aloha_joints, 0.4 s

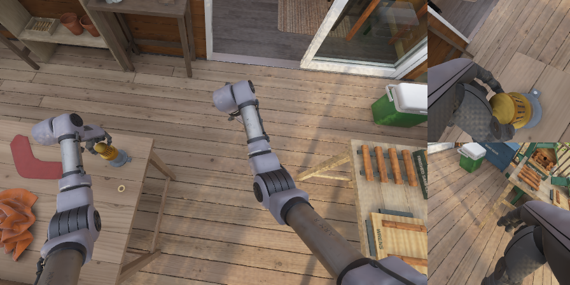R joints 35 -7 64 141 103 -77, 579 -202 974, 10 6 -99, -25 -96 -8, 96, tips 15 -12 123, 26 105 124, 5 106 125, -16 106 122, -40 102 103. L joints 34 18 58 30 -81 -50, 565 412 954, -23 20 -95, -73 61 30, 29, tips 15 -16 124, 23 -74 125, 5 -45 62, -12 -43 56, -28 -40 51. Torso joints 630. Base. Camera 215 -9 1717, 36 -6 -93, -16 -99 0
[0.591, 0.318, 1.019, 0.518, -1.410, -0.874, 0.30, 0.015, -0.016, 0.124, 0.023, -0.074, 0.125, 0.005, -0.045, 0.062, -0.012, -0.043, 0.056, -0.028, -0.040, 0.051, 0.608, -0.122, 1.117, 2.463, 1.806, -1.344, 1.00, 0.015, -0.012, 0.123, 0.026, 0.105, 0.124, 0.005, 0.106, 0.125, -0.016, 0.106, 0.122, -0.040, 0.102, 0.103, 0.630, 0.000, 0.000, 0.000]

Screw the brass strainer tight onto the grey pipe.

[0.678, 0.308, 0.886, 0.561, -1.501, -1.326, 0.14, 0.017, -0.036, 0.120, 0.022, -0.056, 0.121, 0.005, -0.045, 0.062, -0.012, -0.042, 0.056, -0.028, -0.040, 0.051, 0.608, -0.122, 1.118, 2.463, 1.806, -1.345, 1.00, 0.015, -0.012, 0.123, 0.026, 0.105, 0.124, 0.005, 0.106, 0.125, -0.016, 0.106, 0.122, -0.040, 0.102, 0.103, 0.630, 0.000, 0.000, 0.000]
